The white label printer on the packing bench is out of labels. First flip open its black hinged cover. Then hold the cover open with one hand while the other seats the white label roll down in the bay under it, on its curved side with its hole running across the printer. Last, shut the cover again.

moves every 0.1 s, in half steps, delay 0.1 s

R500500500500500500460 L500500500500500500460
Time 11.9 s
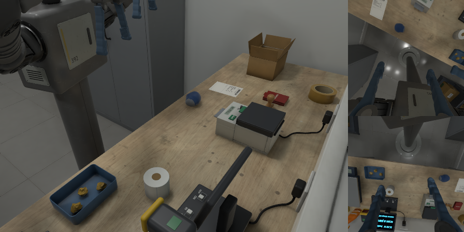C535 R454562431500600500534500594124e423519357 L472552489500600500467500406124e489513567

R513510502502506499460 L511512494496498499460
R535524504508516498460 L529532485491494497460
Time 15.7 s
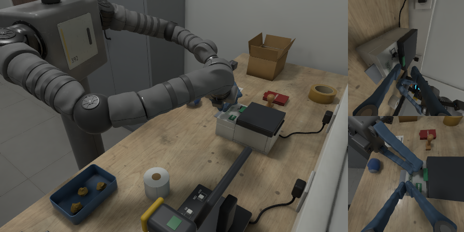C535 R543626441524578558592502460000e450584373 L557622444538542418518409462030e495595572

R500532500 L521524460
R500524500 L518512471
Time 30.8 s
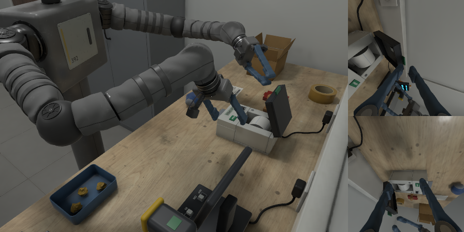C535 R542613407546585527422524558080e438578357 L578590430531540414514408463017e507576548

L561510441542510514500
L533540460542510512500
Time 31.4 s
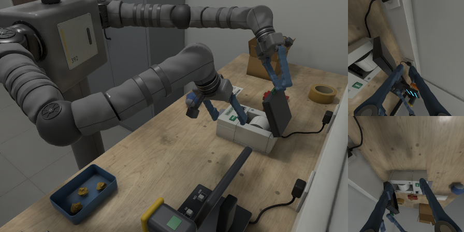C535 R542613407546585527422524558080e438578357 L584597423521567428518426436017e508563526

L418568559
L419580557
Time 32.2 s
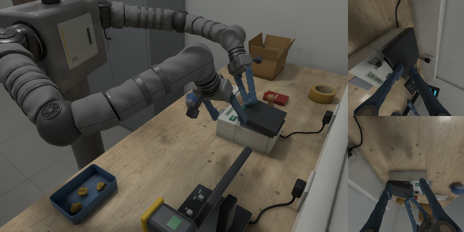C535 R542613407546585527422524558080e438578357 L566620436520569430519427434017e506577551

L495536504
L496530501
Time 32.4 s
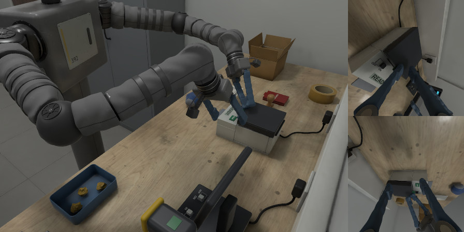C535 R542613407546585527422524558080e438578357 L565622436520568430518427434016e506578552

R500500500
hold
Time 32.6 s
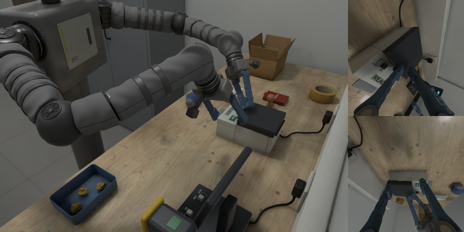C535 R541612407546585527422524558080e438578357 L565622436520568429518426435014e506578552

hold
R500500500500500500540 L498498501
R502500499500500500540 L497470505
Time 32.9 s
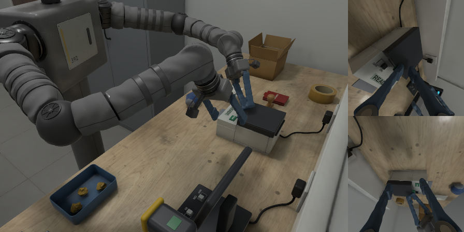C535 R541612407546585527422524558080e438578357 L565622436520568430518427434015e506578552

R500500500500500500540 L491432519
R500500500500500500540 L489394537500500500540
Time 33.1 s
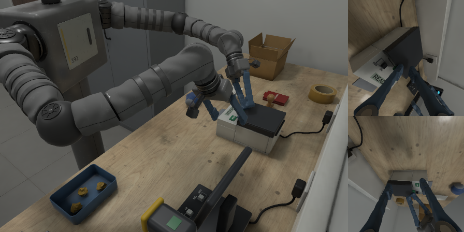C535 R542613407546585527422524558101e438578357 L565620437520569430519427434017e506576553

R500500500500500500523 L483374560500500500540
L478376576500500500540
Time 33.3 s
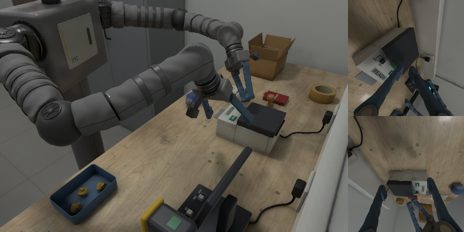C535 R542612407546585527422524558124e438578357 L564610441520569430519427434017e506571557

L475384588501500502540
L474396590501502502540
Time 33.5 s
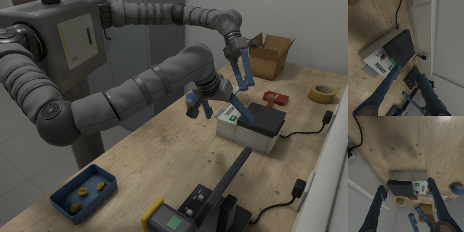C535 R542613407546585527422524558124e438578357 L562601447520569430519427434057e505567563

L478416576501502502540
L483438558500502500540
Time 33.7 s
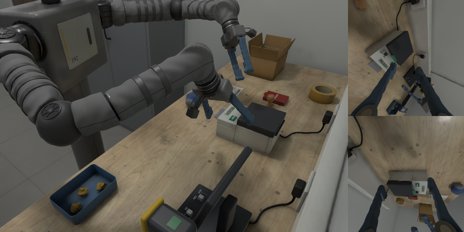C535 R542613407546585527422524558124e438578357 L560593454520569430519427434064e503563569

L489464537500500500540
L493482519500500500535
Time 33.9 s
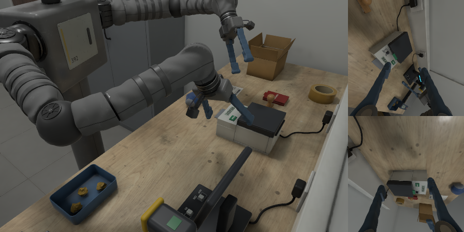C535 R542613407546585527422524558124e438578357 L559590458520569430519427434104e502562572

hold
hold
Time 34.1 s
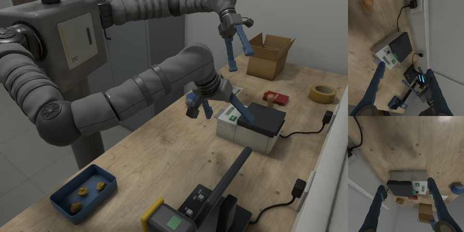C535 R542613407546585527422524558124e438578357 L559589459520569430519427434123e501561573

hold
hold
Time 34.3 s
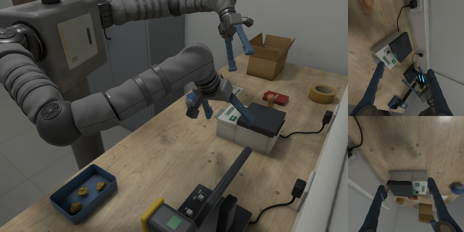C535 R542613407546585527422524558124e438578357 L559589459520569430519427434123e501561573

hold
hold
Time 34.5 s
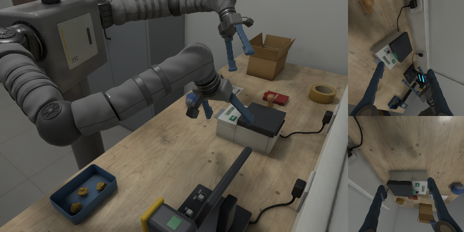C535 R542613407546585527422524558124e438578357 L559589459520569430519427434123e501561573

hold
hold
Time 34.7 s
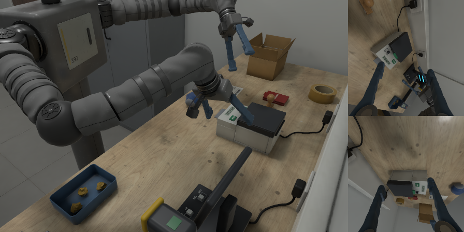C535 R542613407546585527422524558124e438578357 L559589459520569430519427434123e501561573

hold
hold
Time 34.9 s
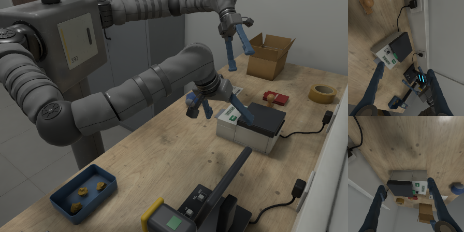C535 R542613407546585527422524558124e438578357 L559589459520569430519427434123e501561573

done
